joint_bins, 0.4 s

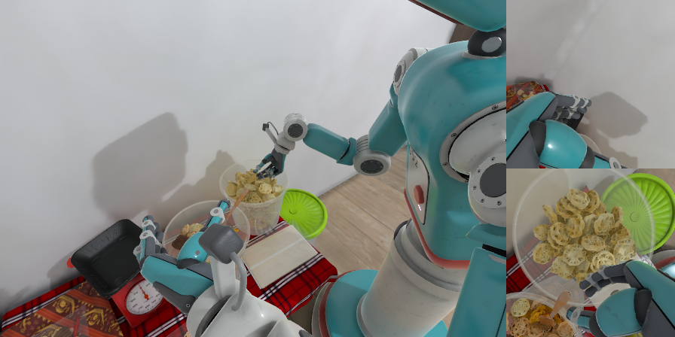R joints 17 13 5 114 24 -90 140, 397 -169 248, 73 52 -44, -25 -39 -88, 18, tips 10 17 82, 15 45 83, 4 45 83, -6 27 44, -14 25 40. L joints 27 41 27 117 90 -69 73, 392 202 499, 23 -97 -5, -94 -24 25, 63, tips 10 8 81, 14 -69 82, 3 -70 83, -8 -70 80, -19 -69 68. Torso joints 76. Camera 291 340 677, 18 -76 -62, -98 -20 -4

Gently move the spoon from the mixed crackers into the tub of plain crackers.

127 125 124 121 122 140 126 74 128 128 128 128 128 128 128 128 128 128 128 128 128 128 128 128 128 128 128 128 128 128 255 128 128 128 128 128 128 128 128 128 128 128 128 128 128 128 128
